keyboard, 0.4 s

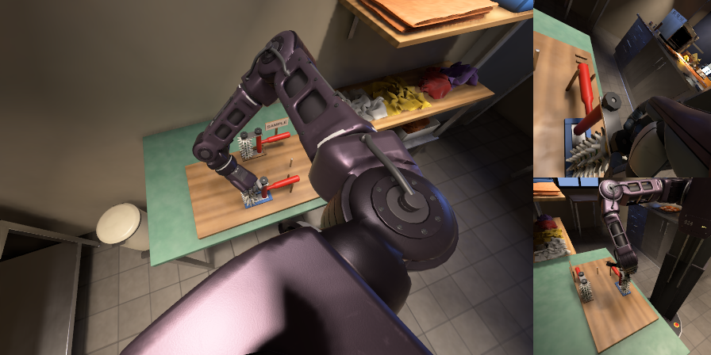R -60 568 268, -1 100 -1, 90 0 -43, 20, tips 13 16 91, 14 62 92, 6 37 62, -8 34 55, -18 33 50. Base. Head -39 62. Camera 712, 0 88 47, 100 0 0

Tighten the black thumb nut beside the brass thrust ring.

> d1 q2
